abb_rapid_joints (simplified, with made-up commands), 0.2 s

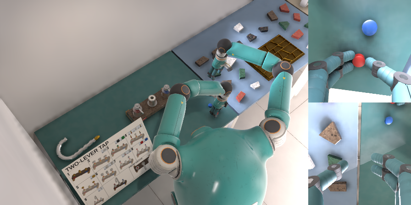R joints 94 59 -75 86 -86 87 110, 540 -218 152, 1 0 -100, -46 89 -1, 39, tips 0 -28 146, 12 27 147, -12 28 147. L joints 111 -2 -102 66 -74 63 26, 378 -187 17, 0 0 -100, 51 -86 0, 18, tips 0 18 146, 12 -16 147, -12 -18 147. Torso joints 465. Base. Camera -382 400 1545, 51 -14 -85, -26 -97 1
T_ROB_R: MoveAbsJ [93.9,59.2,-74.6,86.1,-85.9,87.0,109.8], v10, fine, tool0;
T_ROB_R: g_MoveTo 38.8;
T_ROB_R: Set_thumb [0.0,-28.5,145.6];
T_ROB_R: Set_index [11.5,27.4,146.6];
T_ROB_R: Set_middle [-11.5,27.6,146.8];
T_ROB_L: MoveAbsJ [111.5,-1.5,-102.5,65.8,-74.2,63.0,26.0], v10, fine, tool0;
T_ROB_L: g_MoveTo 18.1;
T_ROB_L: Set_thumb [0.0,18.2,145.5];
T_ROB_L: Set_index [11.5,-16.1,146.9];
T_ROB_L: Set_middle [-11.5,-18.0,146.8];
Set_torso [465.2];
Set_base [0.0,0.0,0.0];

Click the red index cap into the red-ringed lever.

T_ROB_R: MoveAbsJ [93.8,59.2,-74.6,85.9,-85.9,87.0,109.7], v10, fine, tool0;
T_ROB_R: Set_thumb [0.0,-27.7,144.8];
T_ROB_R: Set_index [11.5,27.7,146.5];
T_ROB_R: Set_middle [-11.5,27.7,146.9];
T_ROB_L: MoveAbsJ [111.3,-1.7,-102.5,65.5,-74.2,62.9,25.9], v10, fine, tool0;
T_ROB_L: g_MoveTo 0.0;
T_ROB_L: Set_thumb [0.0,14.6,145.5];
T_ROB_L: Set_index [11.5,-11.4,146.9];
T_ROB_L: Set_middle [-11.5,-12.9,146.8];
Set_base [-0.1,0.2,0.0];
